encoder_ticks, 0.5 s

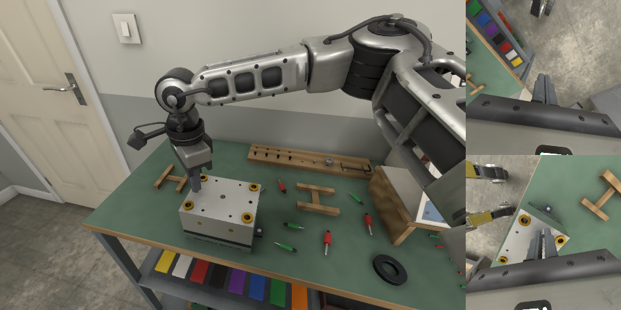R joints 109 22 -107 95 -73 79 -32, 439 -59 137, 0 0 -100, 98 18 0, 7. L joints 132 66 -112 124 113 -95 67, 334 260 224, 0 0 -100, -19 98 0, 0. Torso joints 396. Base. Head -21 36. Camera 122 -31 444, 75 -28 -59, -35 -94 0
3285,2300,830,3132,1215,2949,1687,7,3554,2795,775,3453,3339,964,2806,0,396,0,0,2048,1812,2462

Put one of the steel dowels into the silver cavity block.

3273,2299,824,3135,1203,2938,1691,0,3554,2795,775,3454,3339,963,2806,5,396,0,0,2048,1812,2462
